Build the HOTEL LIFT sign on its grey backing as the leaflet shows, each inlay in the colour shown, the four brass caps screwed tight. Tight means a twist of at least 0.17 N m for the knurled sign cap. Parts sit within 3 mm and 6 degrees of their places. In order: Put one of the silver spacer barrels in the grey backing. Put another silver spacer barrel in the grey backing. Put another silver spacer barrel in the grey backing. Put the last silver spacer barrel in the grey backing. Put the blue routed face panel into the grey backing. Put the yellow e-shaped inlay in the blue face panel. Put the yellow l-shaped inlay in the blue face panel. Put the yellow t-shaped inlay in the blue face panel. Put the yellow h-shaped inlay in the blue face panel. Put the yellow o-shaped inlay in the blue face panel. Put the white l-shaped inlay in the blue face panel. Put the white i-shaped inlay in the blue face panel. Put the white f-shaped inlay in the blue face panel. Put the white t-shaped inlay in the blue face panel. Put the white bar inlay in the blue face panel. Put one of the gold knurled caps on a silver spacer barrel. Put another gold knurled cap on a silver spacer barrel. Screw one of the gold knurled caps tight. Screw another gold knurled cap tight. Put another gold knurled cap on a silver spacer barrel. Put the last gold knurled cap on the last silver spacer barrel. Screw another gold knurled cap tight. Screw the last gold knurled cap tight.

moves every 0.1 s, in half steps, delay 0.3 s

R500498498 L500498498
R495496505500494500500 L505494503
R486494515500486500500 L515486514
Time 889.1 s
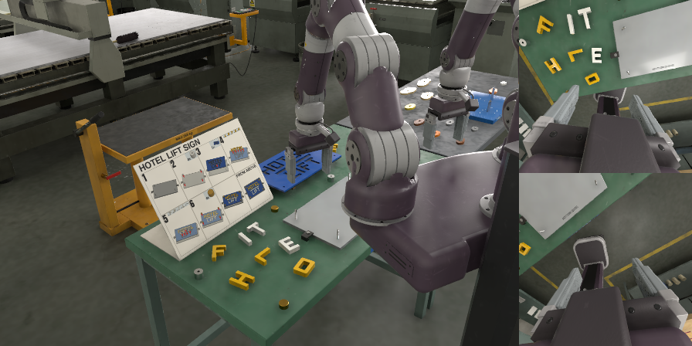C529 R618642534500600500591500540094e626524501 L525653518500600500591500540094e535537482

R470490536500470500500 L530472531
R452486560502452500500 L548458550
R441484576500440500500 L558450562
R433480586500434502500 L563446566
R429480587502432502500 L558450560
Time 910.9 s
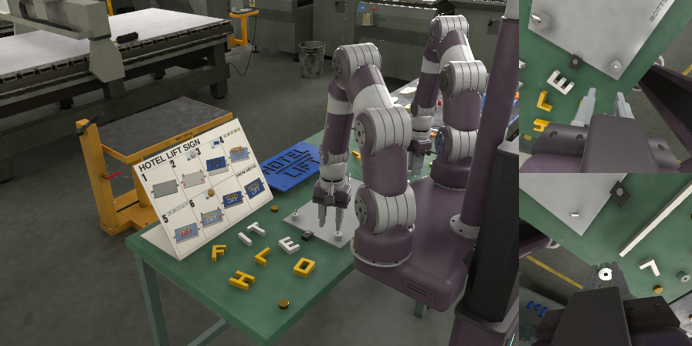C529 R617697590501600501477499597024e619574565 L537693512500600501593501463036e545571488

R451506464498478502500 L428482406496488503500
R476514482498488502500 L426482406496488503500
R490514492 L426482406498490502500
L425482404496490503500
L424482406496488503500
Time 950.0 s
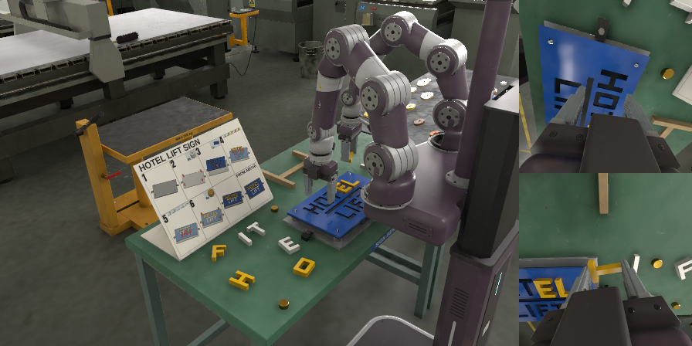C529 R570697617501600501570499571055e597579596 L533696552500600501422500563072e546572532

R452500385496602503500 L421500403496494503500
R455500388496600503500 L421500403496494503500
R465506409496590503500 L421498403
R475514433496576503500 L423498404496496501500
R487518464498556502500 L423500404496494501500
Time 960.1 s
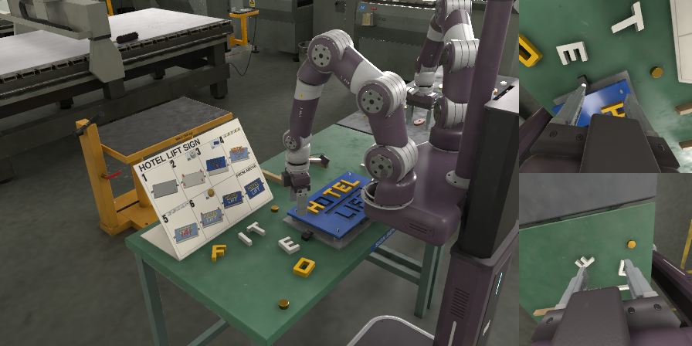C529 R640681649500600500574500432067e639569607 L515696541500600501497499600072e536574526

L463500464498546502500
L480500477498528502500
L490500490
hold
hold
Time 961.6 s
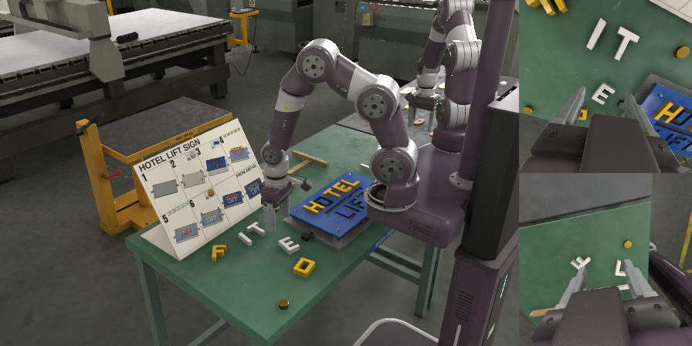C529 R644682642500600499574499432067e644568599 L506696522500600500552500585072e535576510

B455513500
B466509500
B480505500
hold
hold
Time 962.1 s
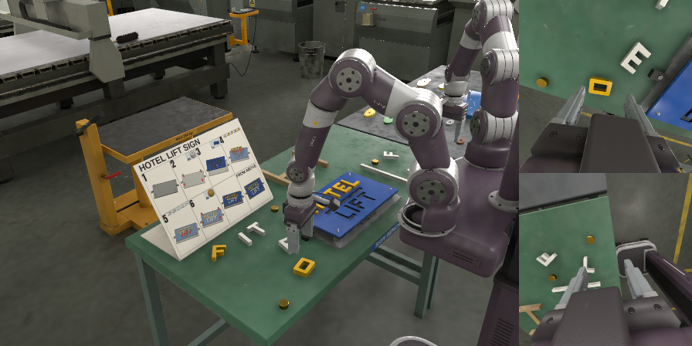C529 R658681618500600500574500432067e657568577 L520696498500600501552499585072e547576488

hold
hold
hold
L503510493
L501524496
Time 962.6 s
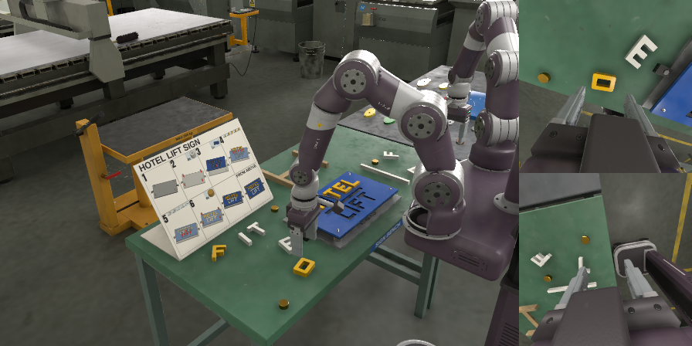C529 R658682618500600500574500432067e658568576 L520696498500600500552500586072e548576487

L500540498
L499552496
L501552494
L501544494
L501532496
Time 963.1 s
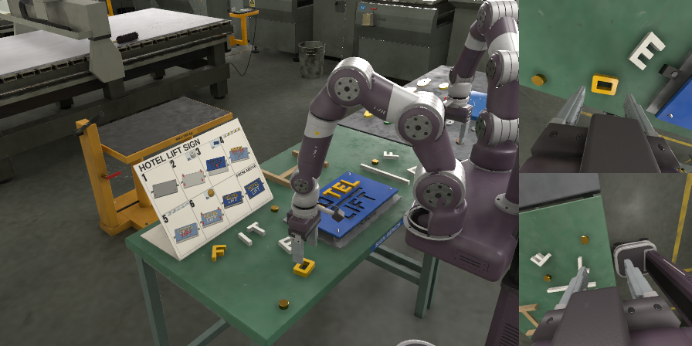C529 R659681618500600500574500432067e658568576 L521705497500600500552500586072e543582488

L502520498
L502508498
L502502498
hold
hold
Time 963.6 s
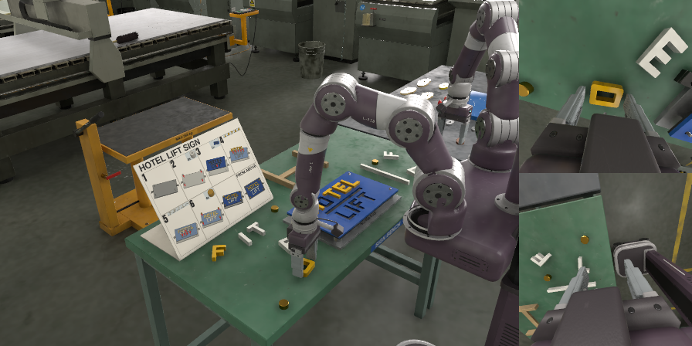C529 R659681618500600500574500432067e658568576 L521713496500600500552500586072e538589490

R502498498500500500505 L502498500500500500460
L502498500500500500460
L500498498500500500460
L500498498500500500490
R494504501500492500500 L502490498500500500490
R481512506500476500500 L502476500500500502490
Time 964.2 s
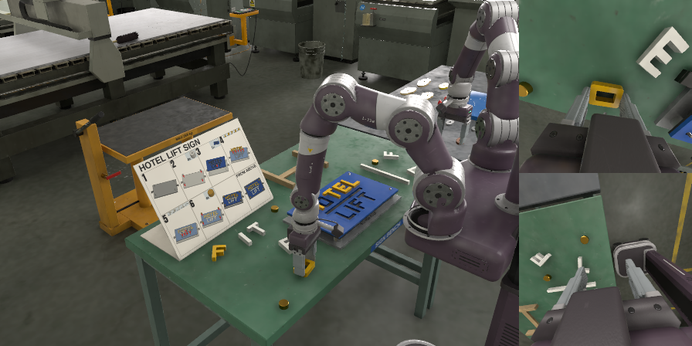C529 R659681618500600500574500432072e658568576 L521713496500600500552500586055e538589490

R461524509500450500500 L501450504500498500500
R440536515500420500500 L502420510500494500500
R427546522500404502500 L512424534500480500500
R421550523500396502500 L526452573500458498500
R430556519500402502500 L531480600500444498500
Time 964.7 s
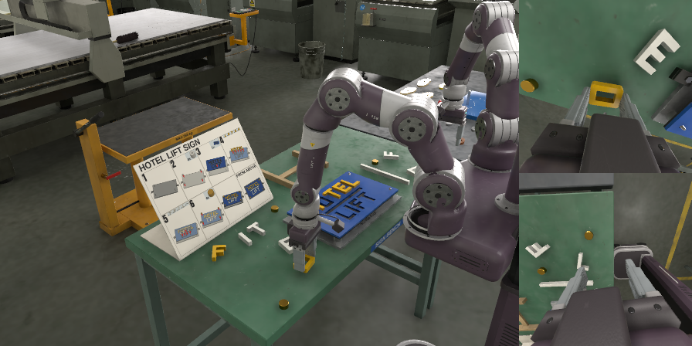C529 R652685620501600500590499456072e654572581 L521705497499600500551500586055e545580488

R450562513500416502500 L533494612502438500500
R471556507502438502500 L535498613504436499500
R490540500502462502500 L537498613504436499500
R500522498502480502500 L539498613502436500500
R502508498 L537500611502436500500
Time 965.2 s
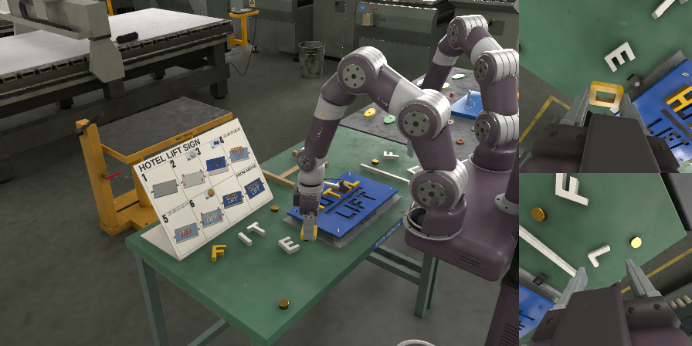C529 R635701625501600499592500539072e643584592 L528696520499600499508501600055e555577502

L535500613504436499500
L534500608504440499500
L530502596502446502500
L524506577502456502500
L518512552502470500500
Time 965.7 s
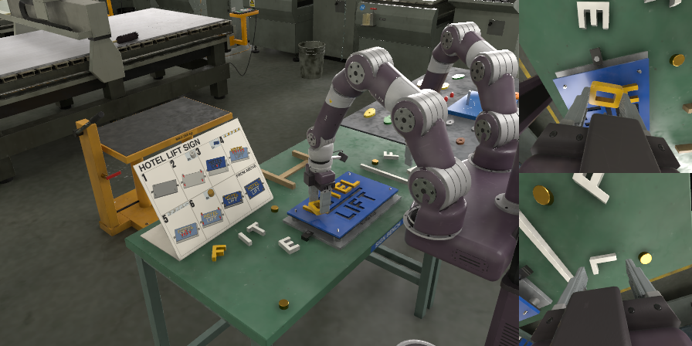C529 R634706625500600500586500551072e643586594 L538696551500600499449501586055e562584519

L508518523502486500500
L503516506
hold
hold
hold
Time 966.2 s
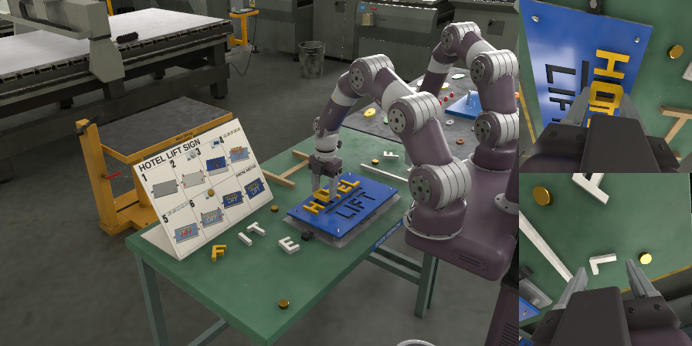C529 R635706625500600500586500551072e643586593 L542699566499600499427500568055e564590526

R498506498 L500508498502500500500
R496518499 L499516496
R493528497 L499518496502498498500
R493532497 L500514498
R498526498 L500512498
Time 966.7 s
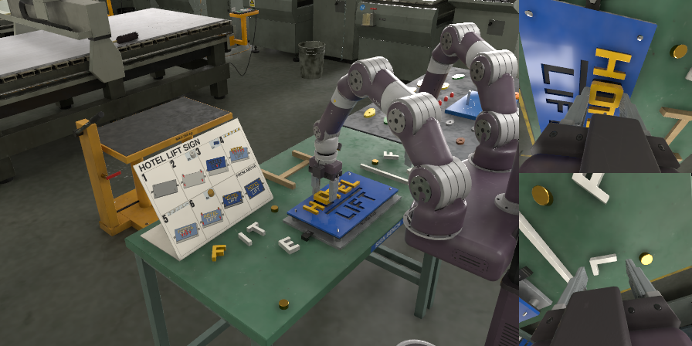C529 R634708625500600500586500551072e642588595 L542702566499600500427499568055e563591527

R500516498 L500510498
R502506498
L499504496
hold
L499504496500500500500
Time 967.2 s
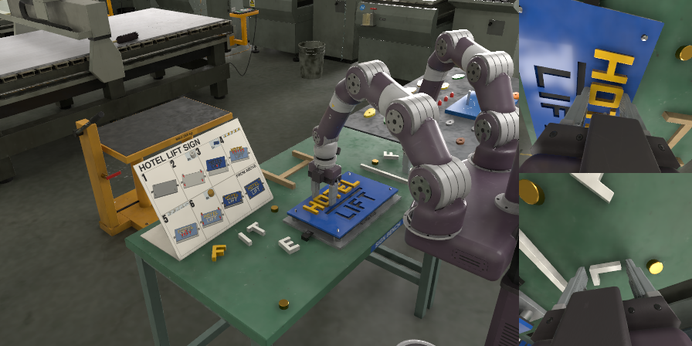C529 R633714625500600500586500551072e641593598 L542704566500600501426499568055e563593527

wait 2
R500498498500500500460 L501504496500500500517
R500498498500500500460
R500496498500500500460
R499496496500500500490 L500498498
R499494496500500500490 L500496498
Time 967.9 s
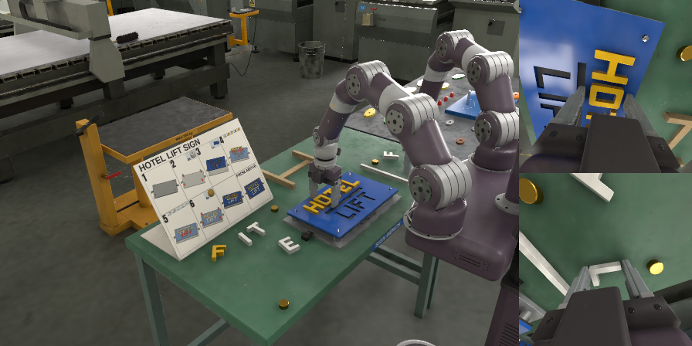C529 R633714625500600500586500551055e641593598 L542705566500600501426500568072e562593528

R500480498500500500490 L500480498
R499458496 L493464493500502500500
R492428487500494500500 L463458476500504500500
R476410472500484500500 L431462456500506500500
R447434445500464500500 L406476444500508500500
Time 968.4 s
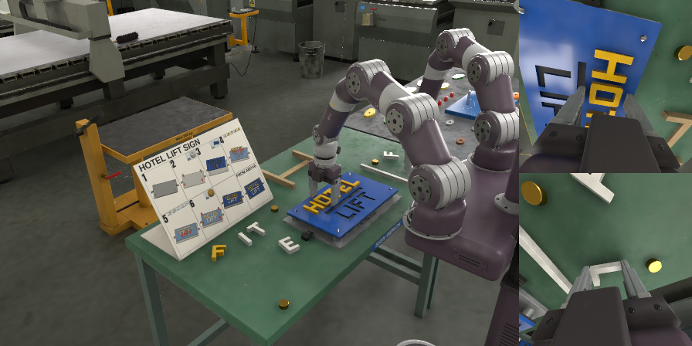C529 R633710625500600500586500551055e642589595 L541701566500600501427499568072e563591526

R422472419500448498500 L393492437500508500500
R409494407498440500500 L386500436500508500500
R409500403498436500500 L388500435498510500500
R411500403498436500500 L390498435498510502500
R411498403496438503500 L390498435498510502500
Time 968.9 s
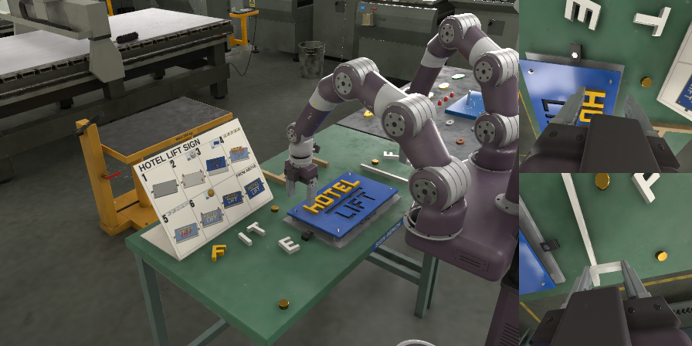C529 R618697609501600501562499578055e634578580 L516696551501600501432500573072e550589516

R411498403496438503500 L390500435498508502500
R411500403498436502500 L393504439500508502500
R411500405498436502500 L416522453500508502500
R411500405496436501500 L443538466
R411500407496438501500 L472538483498502502500
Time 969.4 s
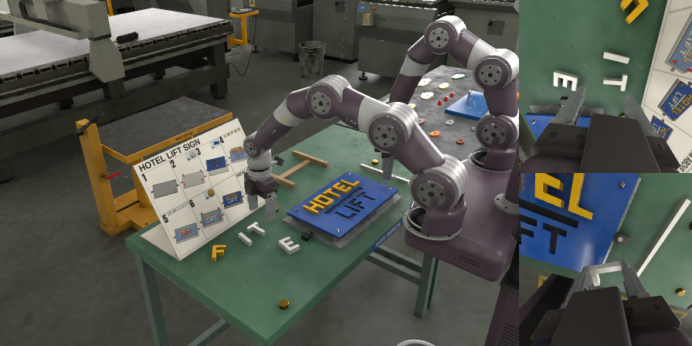C529 R593697584501600501508498600055e619577565 L486696534501600501438500579072e534597506

R411498405496438503500 L493530495
R413498404496438503500 L502516500
R418500409498440502500
R428504422498448502500
R444508437498460500500
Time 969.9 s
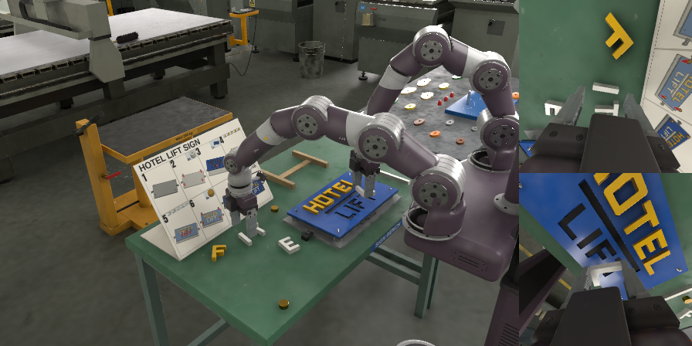C529 R569697558501600501451500587055e606581550 L478705530501600500440500580072e528606504

R467516465498476502500
R490522488498490502500
R499514496
hold
hold
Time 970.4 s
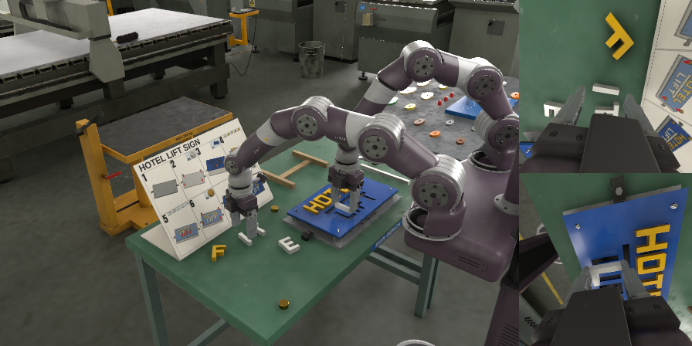C529 R556700545500600500427500568055e598587543 L478705530500600500440500580072e528606504

hold
hold
R504500501
R507500503 L505496503
hold
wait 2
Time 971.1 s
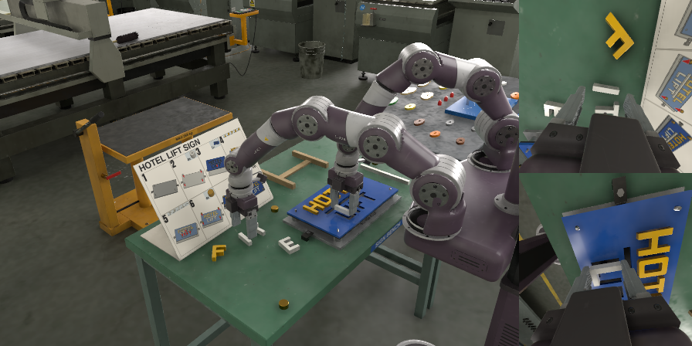C529 R556701545500600500427500568055e598588543 L478705530500600500440500580072e528606504

R502506500 L502508500
R502514500 L502518500
R502516500 L502528500
R500512500 L500530500
R502510500 L502526500
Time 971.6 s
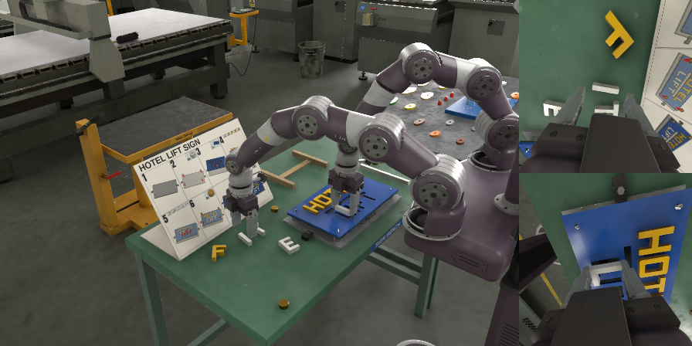C529 R556702545500600500427500568055e597589543 L479706530501600500440500580072e528608505

R502510500 L502514500
L504506499
hold
hold
hold
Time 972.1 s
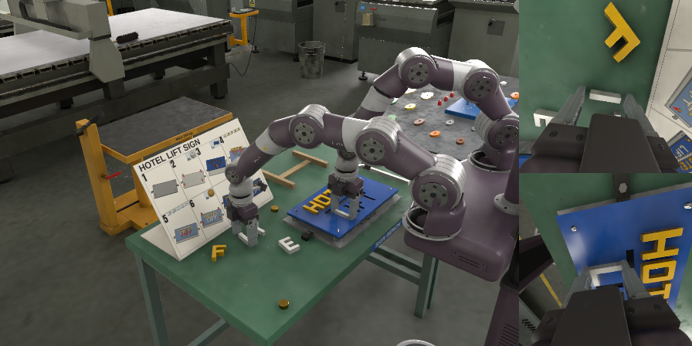C529 R556706545500600500427500568055e596591543 L478713530501600500440500580072e526612505

R502500500500500500517 L502498502500500502460
L502498502500500502460
L502496500500500500460
L502496500500500500490
R504488501 L502490500500500500490
R504472501 L504474499500500500490
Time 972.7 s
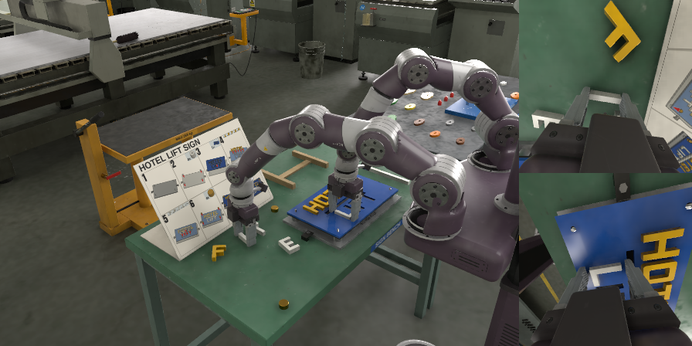C529 R556706545500600500427500568072e596591543 L478713530500600500440500580055e527612505

R514460520500498500500 L508448501
R532458551500494500500 L515420503
R550466580500488500500 L541418513500498500500
R561484598500486500500 L580448524500494498500
R565496608500484500500 L605476529498494498500
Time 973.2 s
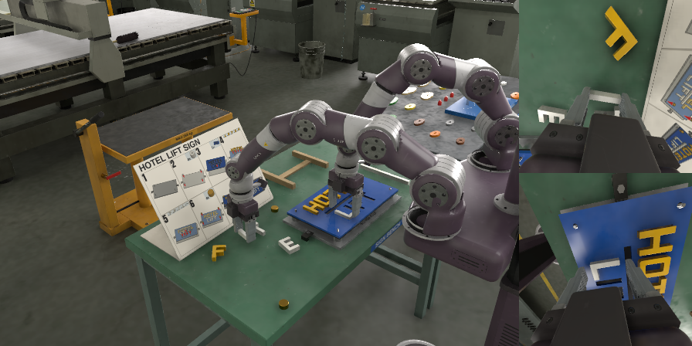C529 R558700548500600500426500567072e601585546 L479705530500600501440499580055e529604504

R567500610502484500500 L616492531498494498500
R565500610502484500500 L618498533500492498500
R565500608502484498500 L618498531502492498500
R567500608504484497500 L618498531502494498500
R567498608504484499500 L618498531500494498500
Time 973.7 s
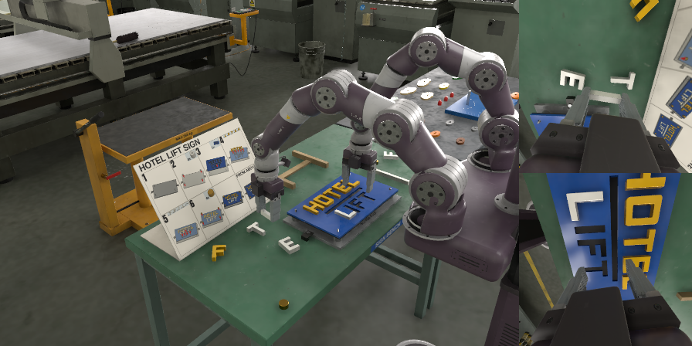C529 R574697576499600499417500556072e610581562 L503696537499600500436500577055e544588509

R567498608502484500500 L616498531500494498500
R567500610502486498500 L616498531500494498500
R565500610504486499500 L616498531500492498500
R565500608504484499500 L614498532502492498500
R564498606502484498500 L602502526502494498500
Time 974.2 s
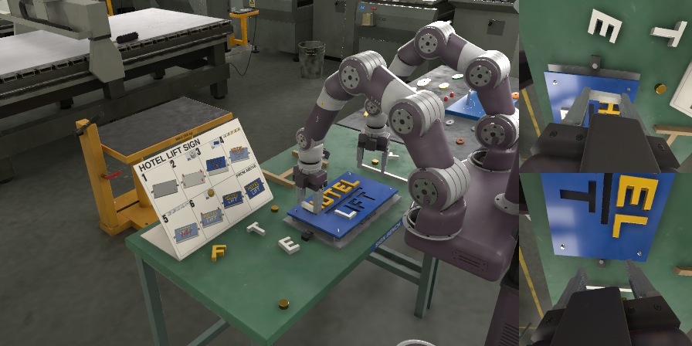C529 R591697605499600499410500543072e621583579 L534696546499600500431499573055e561582515

R564498606502484498500 L583508521500496498500
R564500606504484499500 L557514514
R564500606504484499500 L527520505502498498500
R555510589502486498500 L508518501
R538532564502490498500
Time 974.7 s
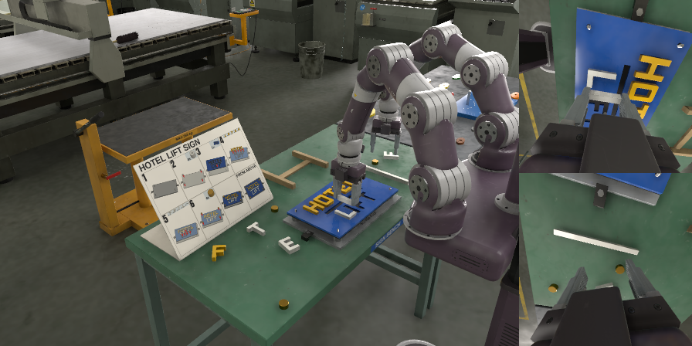C529 R609697635499600499404500529072e631589595 L561697554499600500427500569055e575581520

R523542538
R511534514504498499500 L499498496
R504520501
R500508498
hold
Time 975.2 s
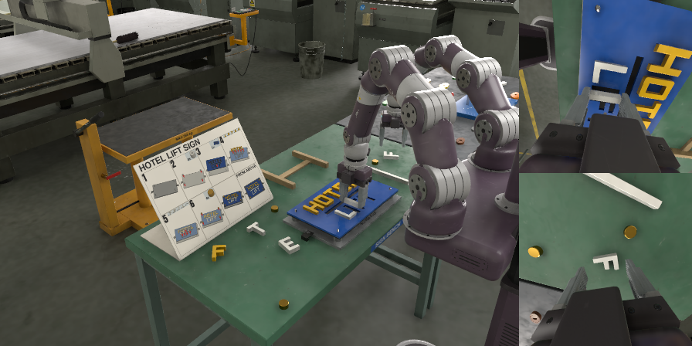C529 R619704653500600499402500520072e636600605 L563700555500600500427500568055e575582521

hold
hold
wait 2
R499496494 L497498496
hold
hold
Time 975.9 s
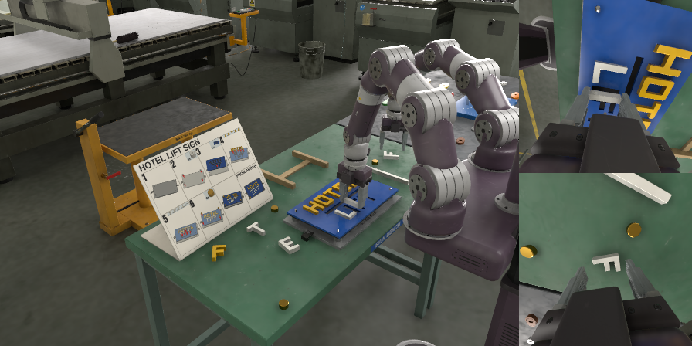C529 R619706653500600500402500519072e636601605 L563700555500600500427500568055e575582522

hold
R500506498 L502508498
R498518498 L502516498
R498528498 L502516498
R500532498500502500500 L502514498
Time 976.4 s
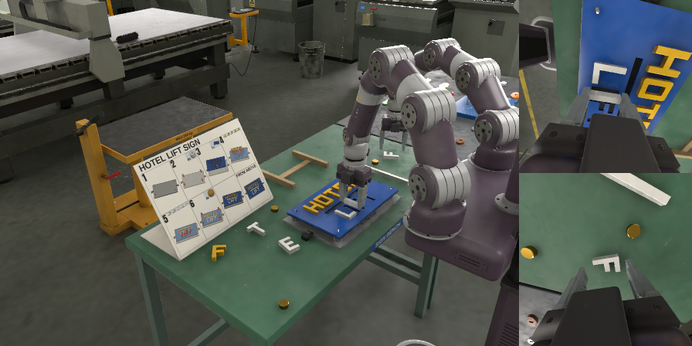C529 R619706653500600500402500519072e635601605 L563700554500600500427500568055e575583522

R502526498 L500512498
R502516498 L499510496
hold
hold
hold
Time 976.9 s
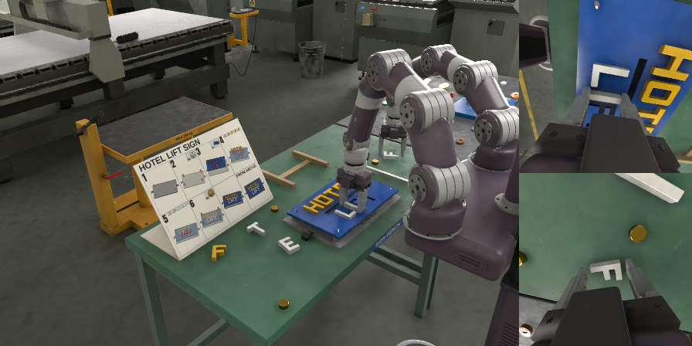C529 R619714653500600500402500520072e635607607 L563705555500600500427500568055e574586524

R500498498500500502460 L500500498500500500517
R500498498500500502460
R500498498500500500460
R500498498500500500490 L502498498
R500488498500500500490 L502488498
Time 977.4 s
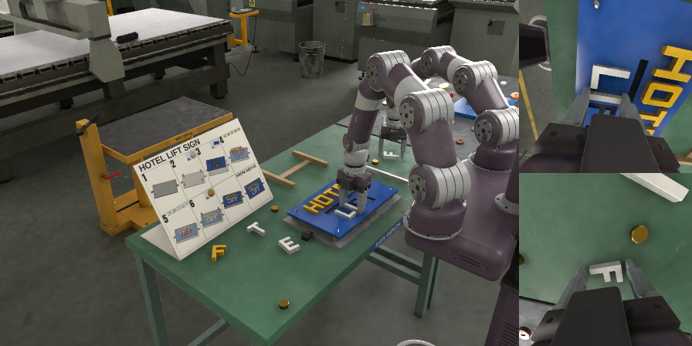C529 R619714653499600500402499520058e635607607 L563705554500600500427500568069e574586524

R501472496500500500490 L500470498
R496444491 L474458493
R493414483500502500500 L434458484
R477418455500508498500 L401470480500502500500
R456454419500512498500 L382486477
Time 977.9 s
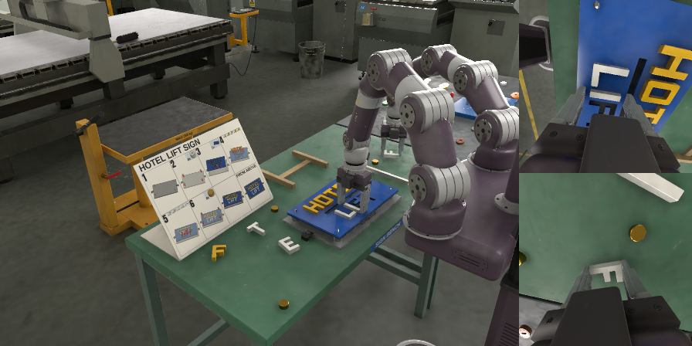C529 R619710653499600500402499520055e635602605 L562701555500600500427500568072e573582521

R444482396498516500500 L371496475
R443494389498518500500 L371500475
R442498385498518500500 L369500475
R442498387496518501500 L373500475498502502500
R442498385496518501500 L371500475
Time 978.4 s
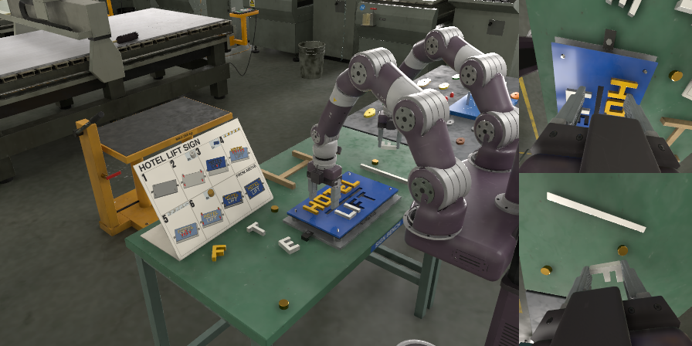C529 R609697635500600501405500530055e629587591 L533696549501600500427500569072e556584515

R440498387498518502500 L371500475501502504500
R440500387498518502500 L386512478
R442500385498518500500 L414532484
R444500386498518500500 L447540489
R442498387496518503500 L479536496
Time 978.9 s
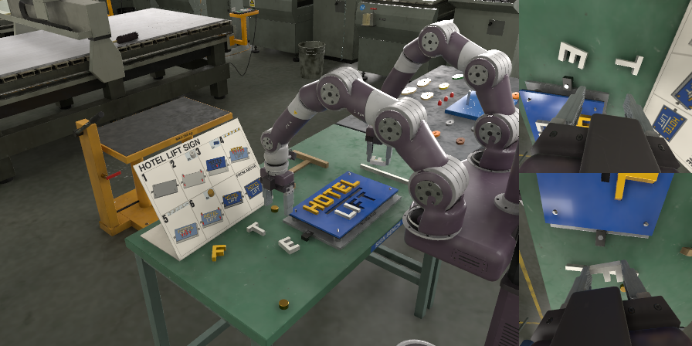C529 R593697605500600501411499547055e619581575 L498696543501600500428500570072e538596510

R442498387496518503500 L496524499
R445498388496518501500
R448502398498516500500
R458506414498514502500 L502498502
R471512440496510503500
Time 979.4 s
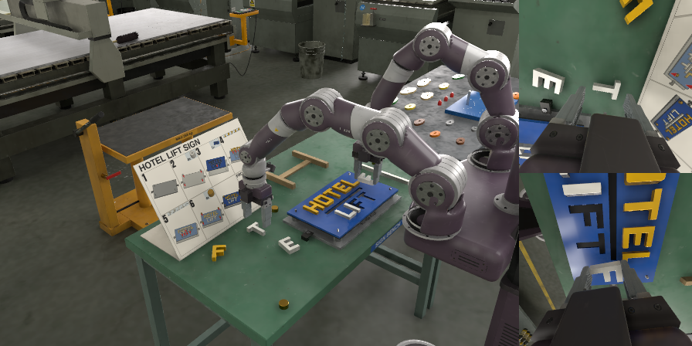C529 R577697575500600501421499561055e610580558 L488705541500600500428500570072e533604510

R487518472
R499518492
hold
R502500500
hold
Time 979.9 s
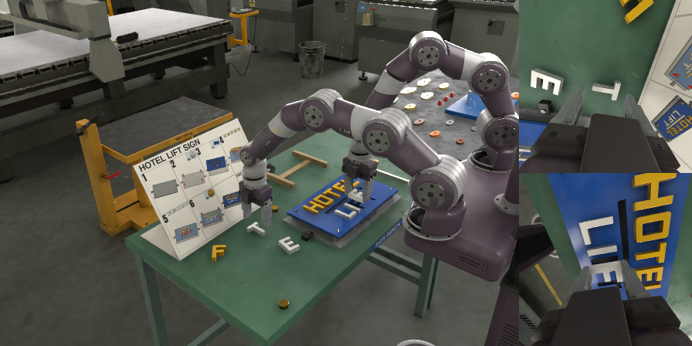C529 R568700559500600500427500568055e604584551 L488705541500600500428500570072e533604511

hold
hold
R502500500
R504500501 L504498501
hold
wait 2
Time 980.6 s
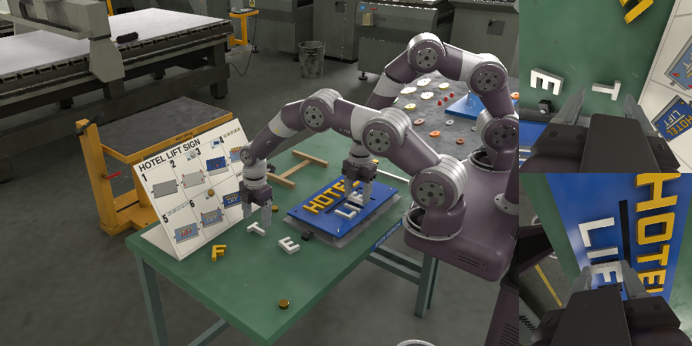C529 R568701559500600500427500568055e604584551 L488705541500600500428499570072e534604511

R502508500 L502506500
R502516500 L502518500
R502516500 L500528500
R502512500 L500532500500502498500
R502512500 L502526500
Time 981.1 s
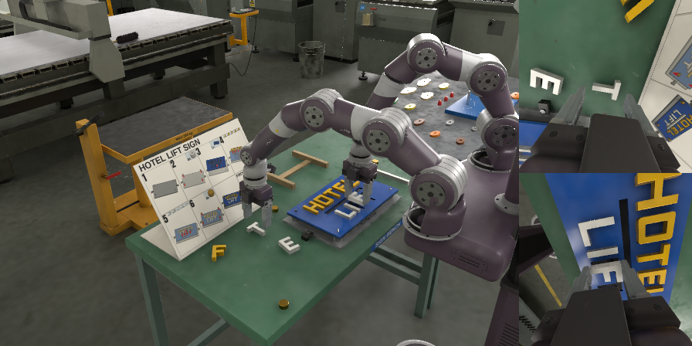C529 R569702559500600500427500568055e603585551 L488706541500600500428500570072e533606511

R502510500 L504514499
L504506499
R502502500
hold
hold
